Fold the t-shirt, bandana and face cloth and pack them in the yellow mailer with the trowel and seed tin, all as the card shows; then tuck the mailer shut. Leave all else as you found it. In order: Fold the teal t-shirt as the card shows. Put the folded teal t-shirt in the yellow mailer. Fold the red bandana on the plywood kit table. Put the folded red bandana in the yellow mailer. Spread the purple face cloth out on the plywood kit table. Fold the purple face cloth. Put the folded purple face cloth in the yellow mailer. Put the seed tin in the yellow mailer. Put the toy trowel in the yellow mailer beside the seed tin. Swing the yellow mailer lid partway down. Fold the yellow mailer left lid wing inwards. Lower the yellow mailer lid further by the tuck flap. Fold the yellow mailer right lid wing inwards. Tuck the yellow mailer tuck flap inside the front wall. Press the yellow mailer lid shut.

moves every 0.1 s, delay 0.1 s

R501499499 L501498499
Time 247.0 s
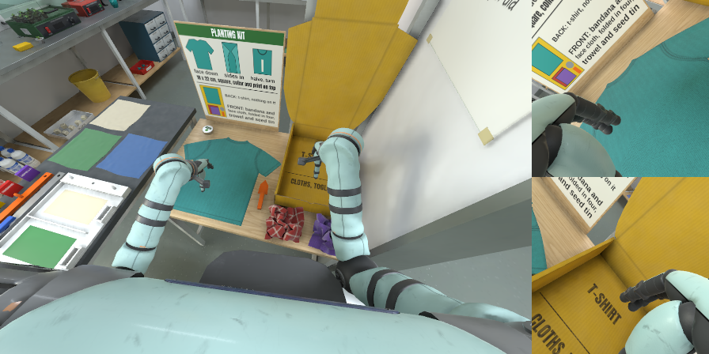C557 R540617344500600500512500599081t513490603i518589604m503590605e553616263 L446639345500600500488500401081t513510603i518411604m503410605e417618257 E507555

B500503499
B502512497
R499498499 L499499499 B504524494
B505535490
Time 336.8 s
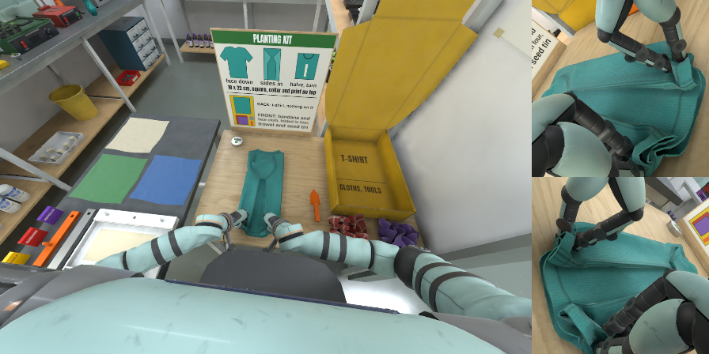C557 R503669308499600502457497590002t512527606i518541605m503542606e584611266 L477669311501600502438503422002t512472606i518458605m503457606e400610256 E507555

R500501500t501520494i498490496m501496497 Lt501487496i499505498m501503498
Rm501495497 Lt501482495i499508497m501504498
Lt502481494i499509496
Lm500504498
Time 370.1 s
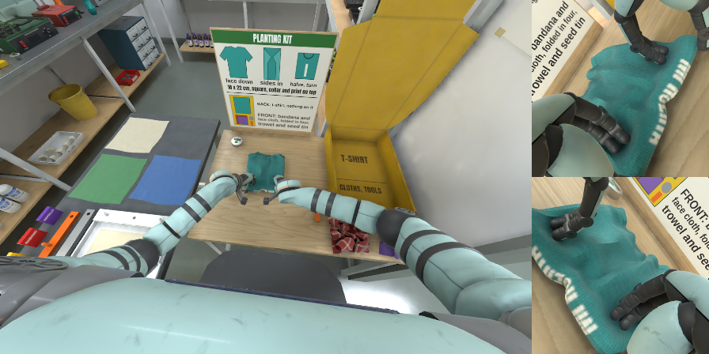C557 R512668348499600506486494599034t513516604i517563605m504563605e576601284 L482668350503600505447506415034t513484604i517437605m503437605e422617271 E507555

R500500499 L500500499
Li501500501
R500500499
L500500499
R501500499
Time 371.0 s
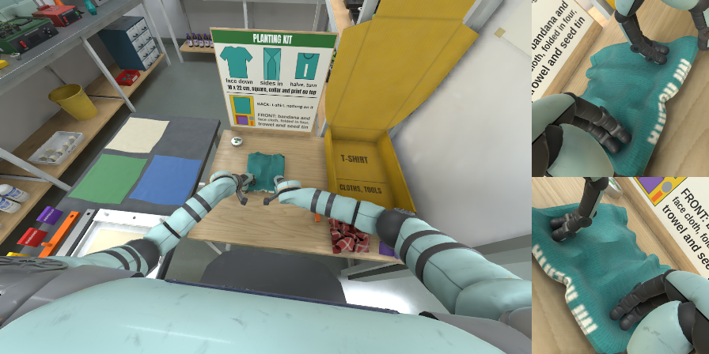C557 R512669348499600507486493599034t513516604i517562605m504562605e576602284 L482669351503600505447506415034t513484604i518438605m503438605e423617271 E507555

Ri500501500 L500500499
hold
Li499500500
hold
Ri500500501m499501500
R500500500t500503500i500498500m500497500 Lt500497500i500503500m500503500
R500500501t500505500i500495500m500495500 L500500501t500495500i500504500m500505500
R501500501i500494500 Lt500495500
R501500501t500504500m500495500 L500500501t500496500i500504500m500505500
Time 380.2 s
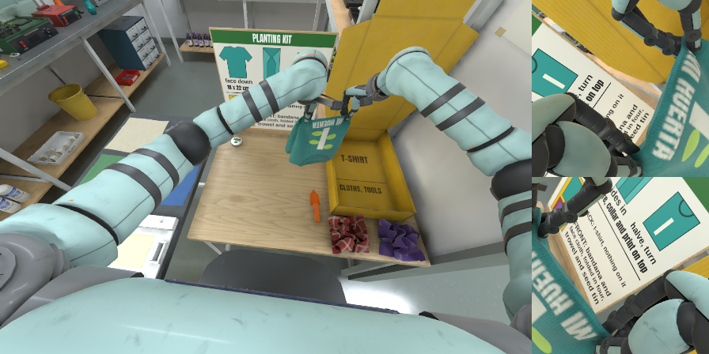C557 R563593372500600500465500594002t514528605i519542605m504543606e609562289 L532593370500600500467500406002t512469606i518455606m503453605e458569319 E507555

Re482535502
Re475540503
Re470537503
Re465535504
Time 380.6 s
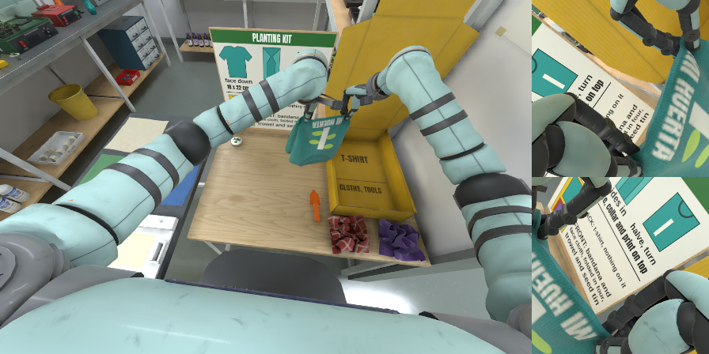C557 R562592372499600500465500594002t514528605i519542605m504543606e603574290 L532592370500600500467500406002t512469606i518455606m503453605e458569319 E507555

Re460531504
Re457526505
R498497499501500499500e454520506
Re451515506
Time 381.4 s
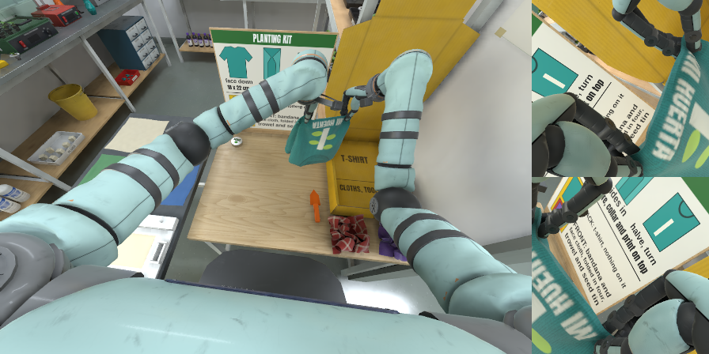C557 R563593372499600500465500594002t514528605i519542605m504543606e571592293 L532593370500600500467500406002t512469606i518455606m503453605e458569319 E507555

hold
hold
hold
hold
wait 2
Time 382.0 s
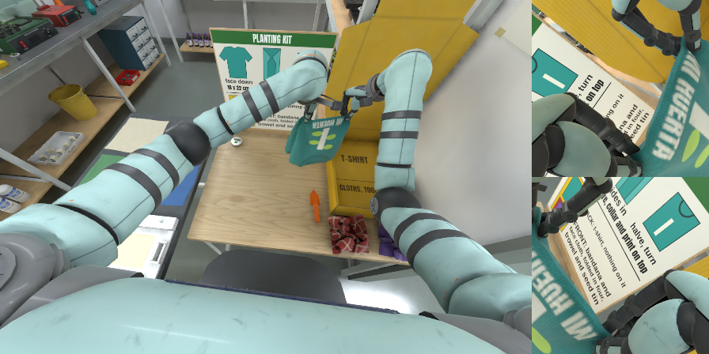C557 R563593372500600500465500594002t514528605i519542605m504543606e571592293 L532593370500600500467500406002t512469606i518455606m503453605e458569319 E507555

R499498498
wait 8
B500495494
B500482481
B499467465
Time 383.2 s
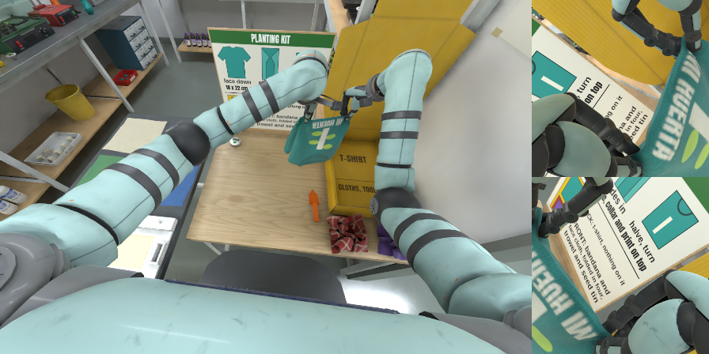C557 R563593372500600500465500594002t514528605i519542605m504543606e572592293 L533593370500600500467500406002t512469606i518455606m503453605e459569319 E507555

B498456452
B498451448
B499455452
B499466463
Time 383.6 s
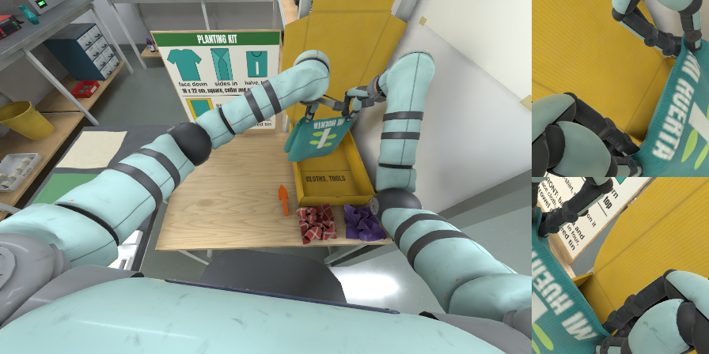C557 R564593372500600500465500594002t514528605i519542605m504543606e572593292 L534593369500600500466500406002t512469606i518455606m503453605e460569318 E507555

B499482480
hold
hold
hold
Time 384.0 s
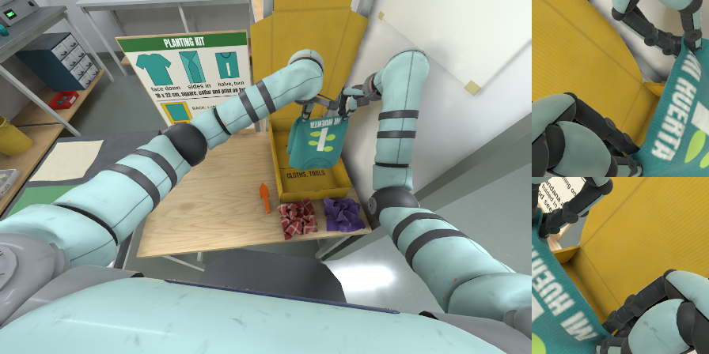C557 R560593373500600500465500594002t514528605i519542605m504543606e568592294 L530593370500600500467500406002t512469606i518455606m503453605e455570320 E507555

L506499499500500500500
hold
hold
hold
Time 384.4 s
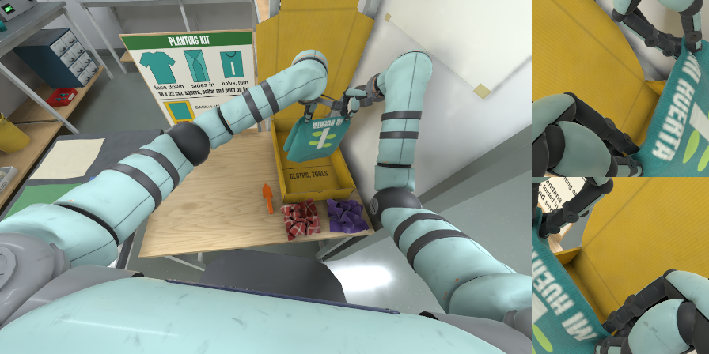C557 R563593372500600500465500594002t514528605i519542605m504543606e572592293 L533593370500600500467500406002t512469606i518455606m503453605e459569319 E507555

L495498498
hold
R497498499 L497498499
hold
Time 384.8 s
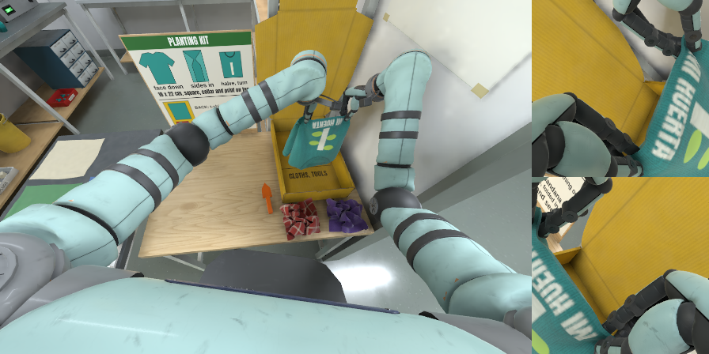C557 R563593372500600500465500594002t514528605i519542605m504543606e571592293 L532593370500600500467500406002t512469606i518455606m503453605e458570319 E507555

hold
hold
hold
hold
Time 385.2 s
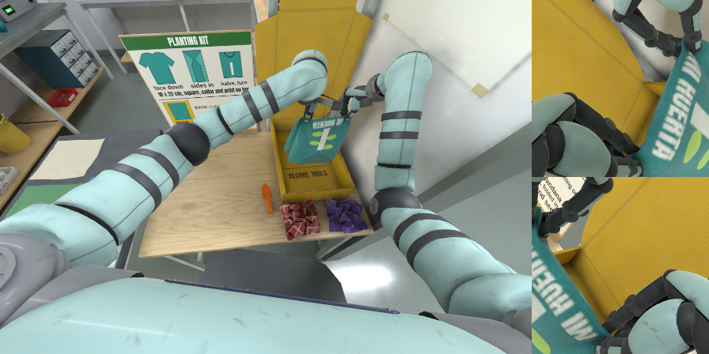C557 R563593372500600500465500594002t514528605i519542605m504543606e571592293 L532593369500600500467500406002t512469606i518455606m503453605e458569319 E507555

hold
hold
hold
hold
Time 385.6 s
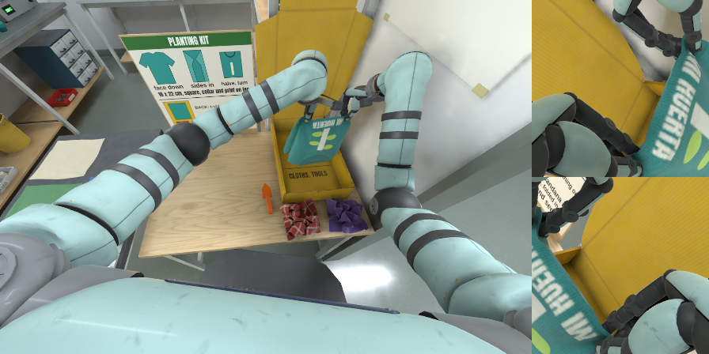C557 R563593372500600500465500594002t514528605i519542605m504543606e571592293 L533593369500600500467500406002t512469606i518455606m503453605e458569319 E507555

hold
hold
hold
hold
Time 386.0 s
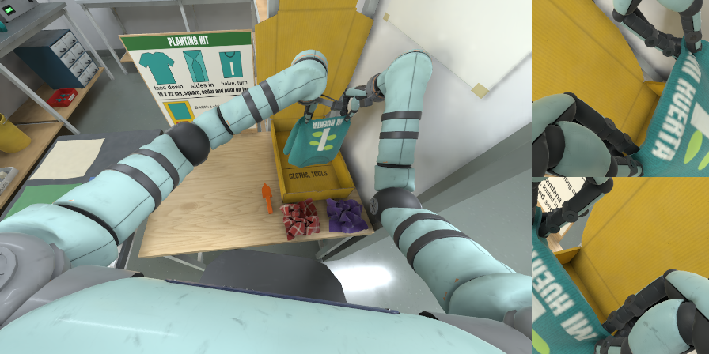C557 R563593372500600500465500594002t514528605i519542605m504543606e571592293 L532593369500600500467500406002t512469606i518455606m503453605e458569319 E507555

R499502496 L499503496
R500507493e507505494 L499507493499500500500
R500511491499500499500e513507492 L500511491
R499514489498500499500e509508491 L501514489499500500500
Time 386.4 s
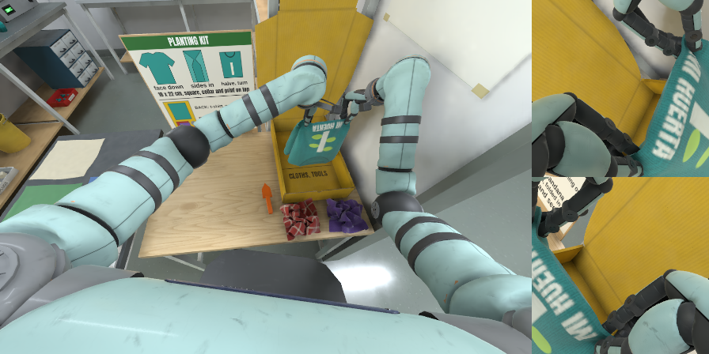C557 R563596371500600500465500594002t514528605i519542605m504543606e572594291 L533595368500600499467499406002t512469606i518455606m503453605e458571319 E507555

R499517490e504510490 L500518490498500501500
R499519492499500500500e506508490 L499520492
R500522495498500500500e506508490 L499522495499501500500
R499522498 L499522498
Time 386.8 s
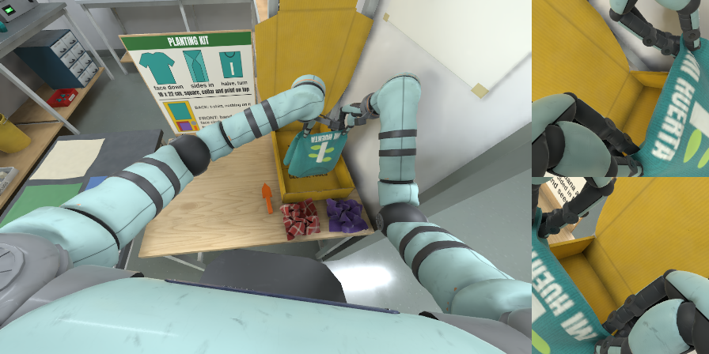C557 R563604367501600497465503594002t514528605i519542605m504543606e576599287 L533605364499600497467497406002t512469606i518455606m503453605e457576317 E507555

R499521499 L499522499499500500500
R499519499 L499519499
R499515499 L499515498
R499511498 L499511498
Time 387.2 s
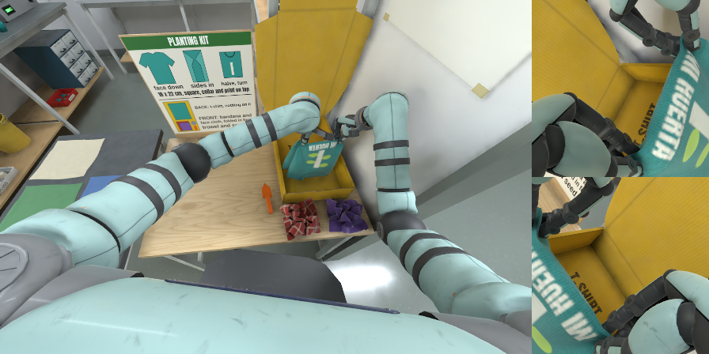C557 R563614367501600496465504594002t514528605i519542605m504543606e576602283 L533614364499600496466496406002t512469606i518455606m503453605e457580315 E507555

R499505498 L499505499
R499500499
hold
hold
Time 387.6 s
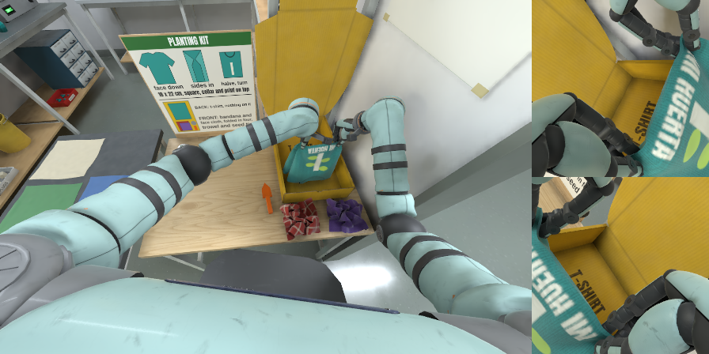C557 R563617367501600496465504594002t514528605i519542605m504543606e576603282 L533617364499600496466496406002t512469606i518455606m503453605e457581314 E507555

hold
hold
R499500502501500499500 L499500502501500500500
R499501506 L499501505
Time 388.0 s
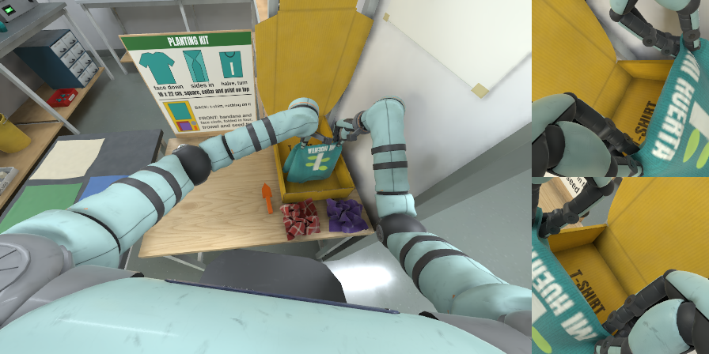C557 R563617367501600496465504594002t514528605i519542605m504543606e576603282 L533617364499600496466496406002t512469606i518455606m503453605e457581314 E507555

R498502508502500501500 L498502508502500499500
R498503510 L497503510
R498504511502500501500 L497504511502500499500
R498504512503500501500 L498504512503500499500
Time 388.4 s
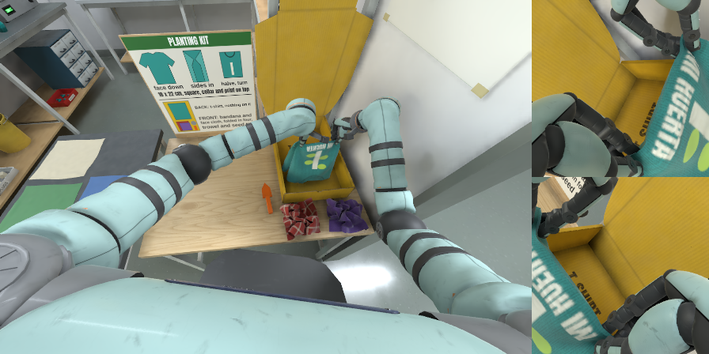C557 R563619372500600499465501594002t514528605i519542605m504543606e576602283 L532619369500600499466499406002t512469606i518455606m503453605e457581314 E507555

R498504514503500500500 L498505514503500499500
R498506514503500500500 L497506514503500499500
R497507514504500501500 L497507514504500499500
R497506514505500502500 L497507514505500498500
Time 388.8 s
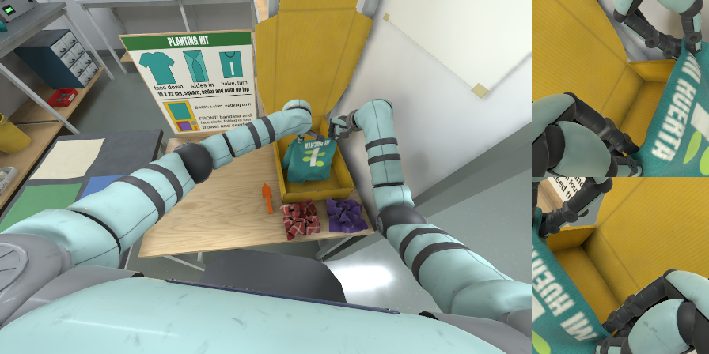C557 R562622378500600502465498594002t514528605i519542605m504543606e576599286 L532622375501600502466503406002t512469606i518455606m503453605e458580315 E507555

R498506514505500502500 L497506514505500498500
R498506513505500501500 L497507513504500498500
R498506512505500501500 L498507511504500498500
R498506510504500502500 L498506510504500499500
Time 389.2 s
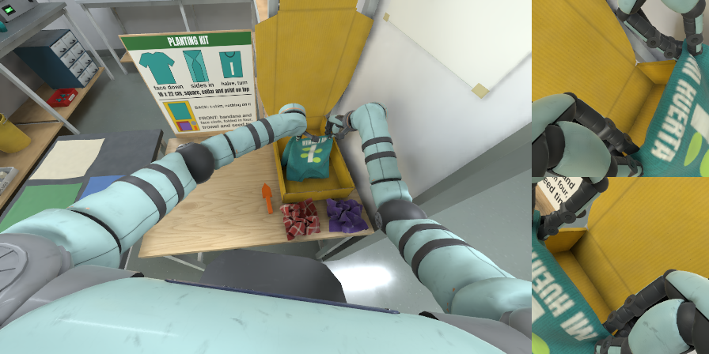C557 R561626385497599510465490593002t514528605i519542605m504543606e575597288 L531626383504599509467510406002t512469606i518455606m503453605e459579314 E507555

R499505508504500502500 L498505509504500499500
R499504507503500501500 L498503508504500499500
R499503506503500500500 L498503506503500499500
R498501504 L498502503502500499500
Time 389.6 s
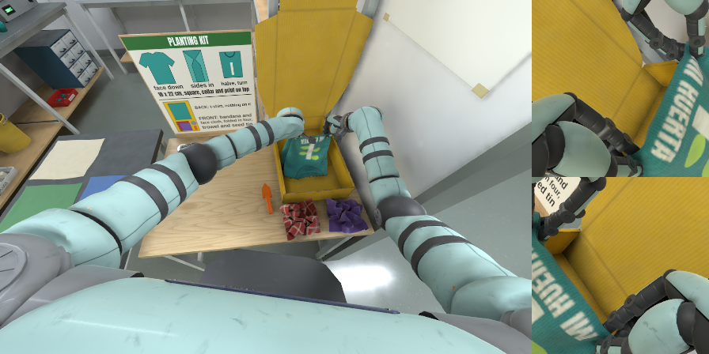C557 R561629390495599515465484592002t514528605i519542605m504543606e574596290 L531629387505599515467516407002t512469606i518455606m503453605e461579314 E507555

R498500501501500501500 L499500501i498515494
hold
R500498499 L499498498
hold
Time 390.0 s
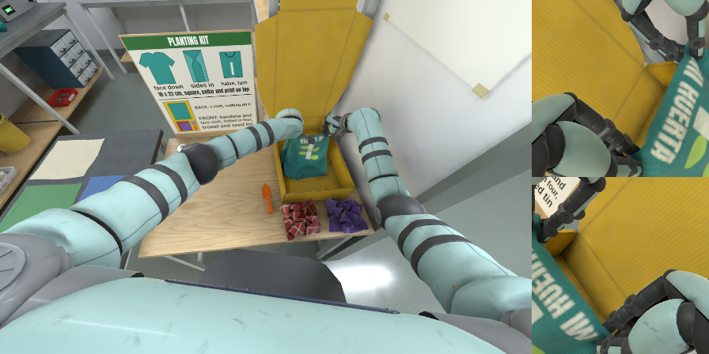C557 R561630391494599516465483592002t514528605i519542605m504543606e574595290 L531630388506599516467517407002t512468606i518455606m503453605e462579314 E507555

hold
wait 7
R499497498e499504502 L499497499e499501503
Re500508502 Le497505505
Re501510503 Le496509505
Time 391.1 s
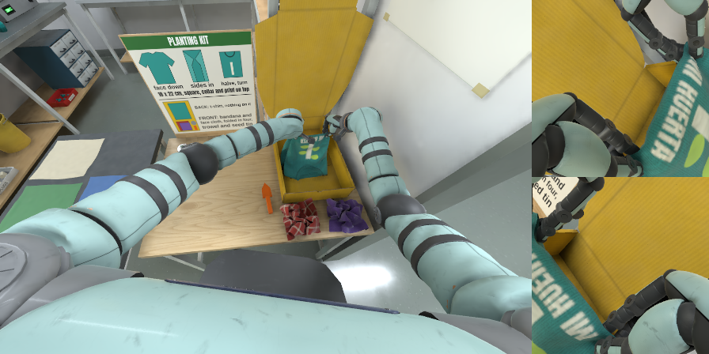C557 R561629391494598516465483592002t514528605i519542605m504543606e574596290 L530629388506599516467517407002t512469606i518455606m503453605e461579314 E507555

Re501511504 Le495510505
R499496499e501514504 Le495512506
Re502516505 Le495514507
Re502517506 L499496499e495515507
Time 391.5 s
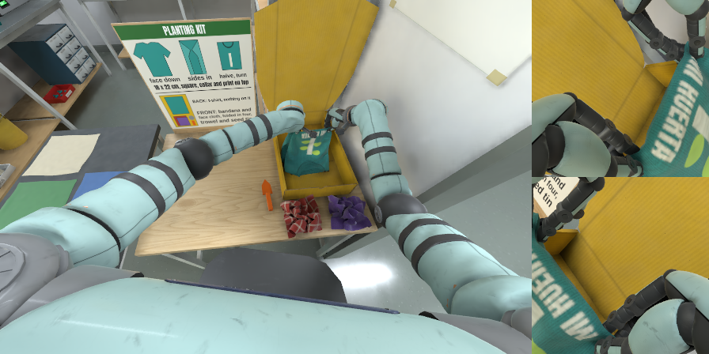C558 R561624389494599516465483592002t514528605i519542605m504543606e574596289 L530624387506599516467517407002t512469606i518455606m503453605e459579315 E507555

Re502518506 Le495516508
Re502518507 Le495517508
Re502518508 Le496517508
Re502518508 Le497516509
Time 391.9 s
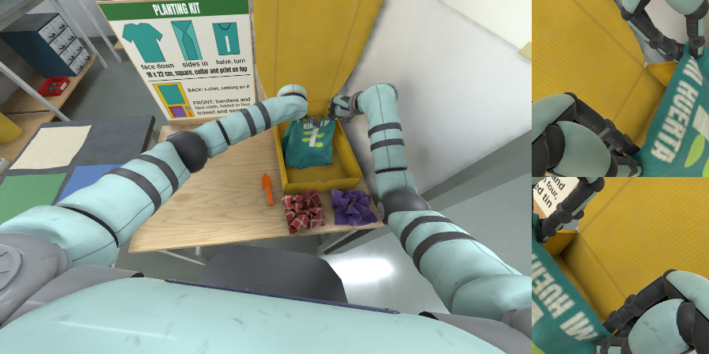C559 R560613386494598516465483592002t514528605i519542605m504543606e575595288 L530614383506599516467517407002t512469606i518455606m503453605e455576315 E507555

Re502518509 Le497516509
R499498499e502517509 Le498516509
Re502515509 Le499515508
Re501513508 L498498499e499513507
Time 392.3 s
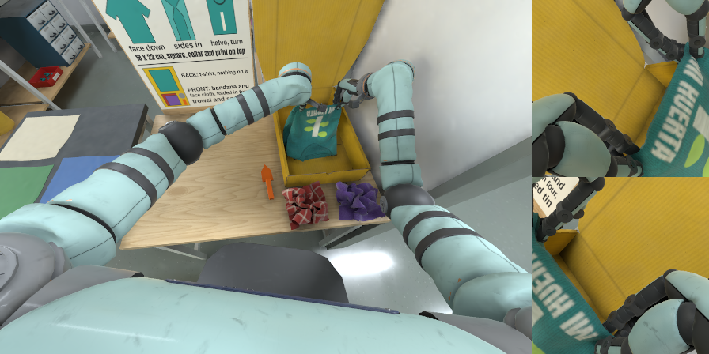C561 R560604382494598516465483592002t514528605i519542605m504543606e575594288 L530605380506599516467517407002t512469606i518455606m503453605e453575315 E507555

Re501511508 Le500511506
R499498499e501509507 L499499498e501509505
Re501507506 Le501508504
R499500498 L500499499
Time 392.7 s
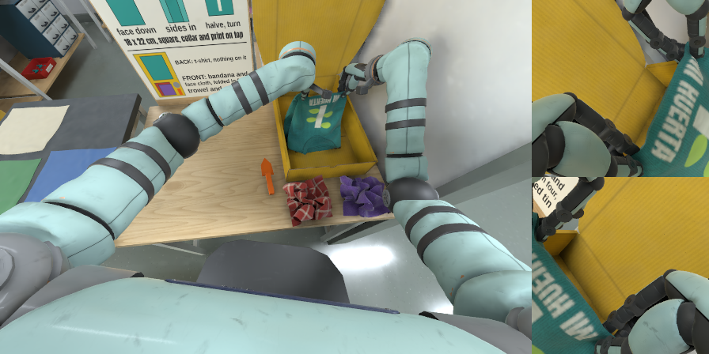C563 R559596379494598516465483592002t514528605i519542605m504543606e576592287 L529596376506599516467517407002t512469606i518455606m503453605e452572314 E507555

hold
hold
R500499499
hold
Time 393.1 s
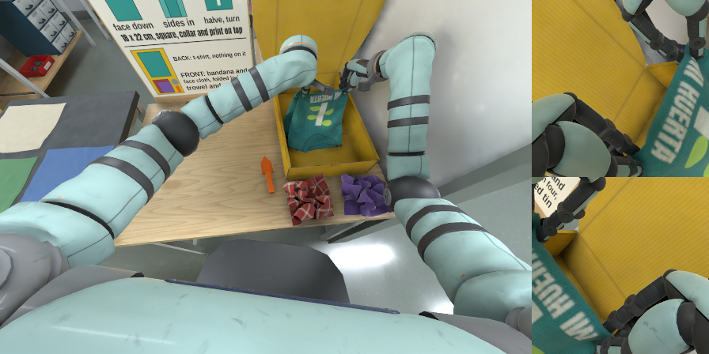C563 R559595378494598516465483592002t514528605i519542605m504543606e576592287 L529594375506599516467517407002t512469606i518455606m503453605e452571314 E507555

hold
hold
hold
R499499498
hold
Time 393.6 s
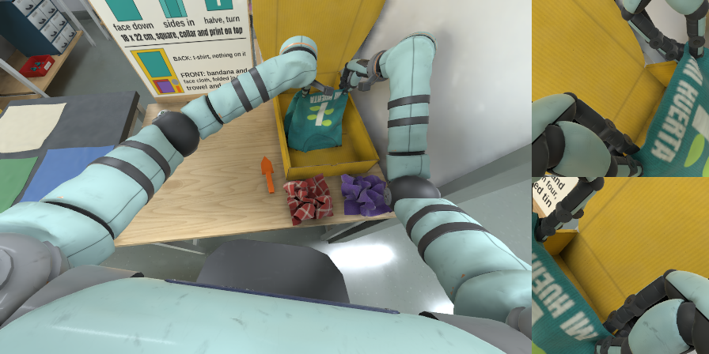C563 R559595378494598516465483592002t514528605i519542605m504543606e576591287 L529595375506599516467517407002t512469606i518455606m503453605e452571314 E507555

hold
hold
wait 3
R499499502501500500500 L499500502501500500500
R500501505 L499501505502500499500
